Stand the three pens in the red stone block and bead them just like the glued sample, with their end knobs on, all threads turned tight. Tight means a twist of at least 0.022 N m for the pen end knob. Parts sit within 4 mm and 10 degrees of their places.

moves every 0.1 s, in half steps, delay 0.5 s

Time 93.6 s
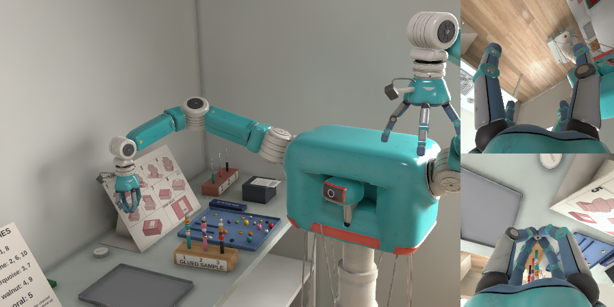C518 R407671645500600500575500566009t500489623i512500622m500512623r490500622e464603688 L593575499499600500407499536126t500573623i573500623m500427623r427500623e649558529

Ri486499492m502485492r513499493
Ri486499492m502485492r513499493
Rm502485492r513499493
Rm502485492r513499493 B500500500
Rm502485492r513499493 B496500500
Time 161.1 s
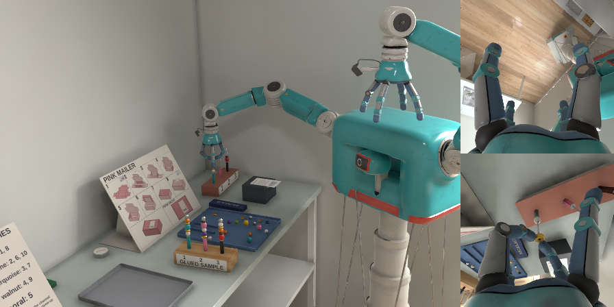C518 R471679790500600500600500505011t500488610i586500616m500512611r412500615e542609786 L594576558499600500424499565126t500573623i573500623m500427623r427500623e657558568

hold
hold
hold
hold
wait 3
R501502503
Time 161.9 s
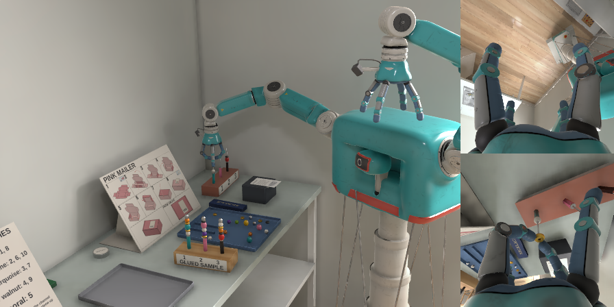C518 R471679790500600500600500505011t500488610i586500616m500512610r412500615e542609786 L594576558499600500424499565126t500573623i573500623m500427623r427500623e657558568

R501508503
R502518501
R500524500
R498532499
R499538497
R499536497
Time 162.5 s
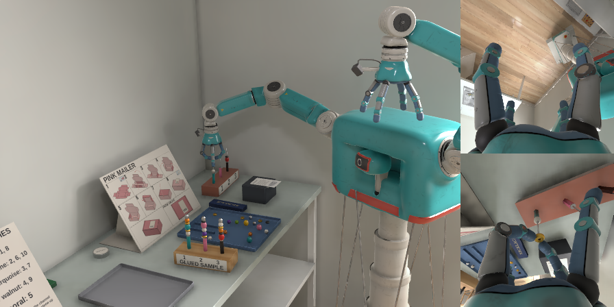C518 R471679790500600500600500505011t500488610i586500616m500512610r412500615e541609786 L594576558499600500424499565126t500573623i573500623m500427623r427500623e657558568

R501528498
R500514500t500501500m500498499
hold
hold
hold
